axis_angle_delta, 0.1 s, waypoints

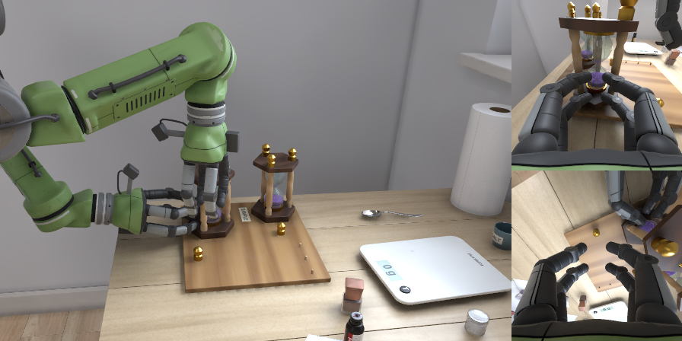R 461 -22 123, 0 0 -100, 35 94 0, 27, tips 18 -21 147, 18 21 147, -18 21 147, -18 -21 147. L 437 85 49, 98 11 -17, 11 -99 1, 13, tips 18 15 146, 18 -15 146, -18 -15 146, -18 15 147. Base. Camera 414 -733 506, 16 90 -41, 99 -16 4

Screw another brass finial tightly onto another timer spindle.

right position: 0.2 0.0 -5.7; rotation: -0.05 -0.12 -0.99 1.6; gripper: 2.7; index: 0.0 0.0 0.0; middle: 0.0 0.1 0.0; ring: 0.0 0.0 0.0
left position: -0.2 0.4 -1.0; rotation: -0.01 0.99 0.14 1.1; gripper: 1.4; index: 0.0 -0.1 0.1; middle: 0.0 -0.2 0.1; ring: 0.0 0.1 0.0
base: 0.0 0.0 0.0
